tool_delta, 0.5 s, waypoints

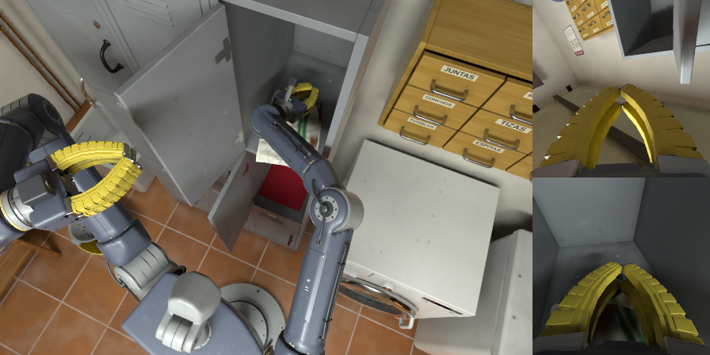R 137 933 706, 63 33 70, 74 2 -68, 0. L -207 466 234, 89 -3 46, -46 -17 87, 0. Camera 2229, -1 92 39, 100 1 0

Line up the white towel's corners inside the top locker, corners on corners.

R471494452527485489499 L500500500500500500501
